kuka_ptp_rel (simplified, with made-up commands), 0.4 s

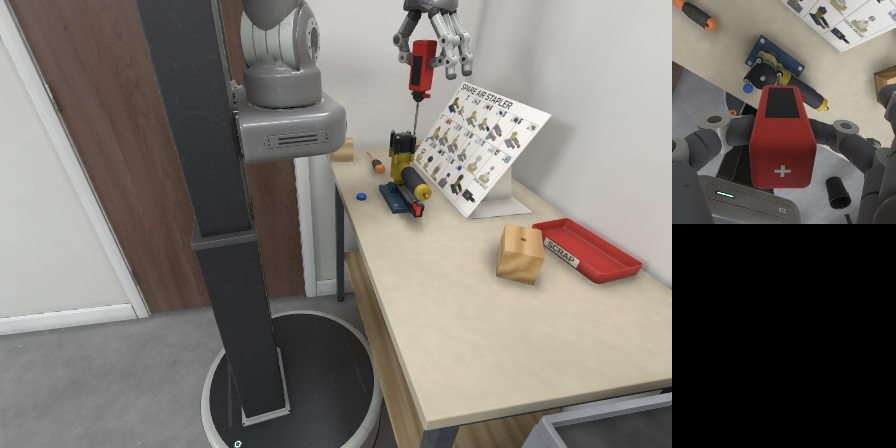R joints -59 -7 -40 129 -26 67 70, 402 92 1177, 1 -3 -100, 42 -90 4, 34, tips 0 -32 157, 30 95 176, 0 25 160, -30 94 176. Torso joints 861. Base. Camera -32 -681 1295, 22 81 -54, 96 -28 -1

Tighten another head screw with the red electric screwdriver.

PTP_REL {A1 0.14, A2 1.15, A3 -0.30, A4 0.49, A5 1.28, A6 -1.71, A7 -0.21}
GRIP(19.8)
